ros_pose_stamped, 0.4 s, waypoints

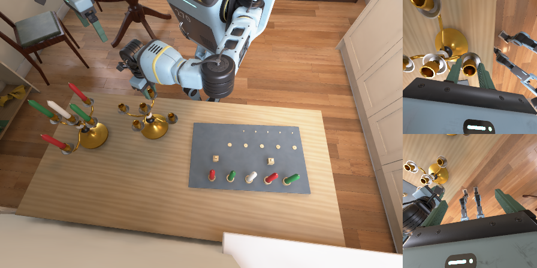R 490 -93 403, 0 0 -100, 0 -100 0, 110. L 460 89 178, 1 1 -100, -96 -29 -2, 37. Base. Camera 659 614 837, -29 -31 -91, -69 72 -3
right_pose: {position: {x: 0.4897, y: -0.0928, z: 0.4034}, orientation: {x: -1.000, y: 0.000, z: -0.001, w: 0.001}}
right_gripper: {position: 0.1100}
left_pose: {position: {x: 0.4602, y: 0.0894, z: 0.1781}, orientation: {x: -0.804, y: 0.594, z: -0.004, w: 0.008}}
left_gripper: {position: 0.0370}
base: {forward: 0.0000, left: 0.0000, turn_left: 0.000}

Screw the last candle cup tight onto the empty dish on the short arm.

right_pose: {position: {x: 0.4895, y: -0.0928, z: 0.4036}, orientation: {x: -1.000, y: 0.000, z: -0.001, w: 0.001}}
left_pose: {position: {x: 0.4603, y: 0.0892, z: 0.1781}, orientation: {x: -0.982, y: 0.186, z: -0.007, w: 0.005}}
